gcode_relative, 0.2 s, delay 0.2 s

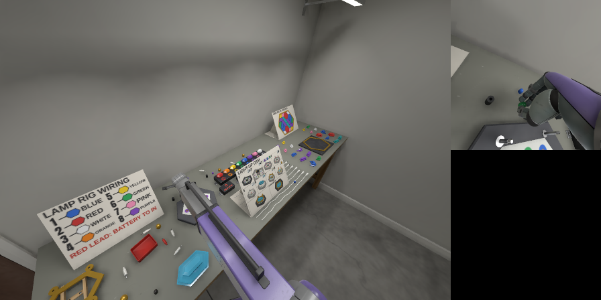R 742 294 926, 1 1 -100, 100 7 1, 6, tips 16 37 121, 23 58 122, 6 58 123, -8 28 66, -17 31 57. Base. Camera 43 154 1703, 80 -17 -57, -21 -98 0

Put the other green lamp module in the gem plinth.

G91 G1 X-13.2 Y-15.9 Z3.8 A0.4 B0.4 C-8.2 S0.0
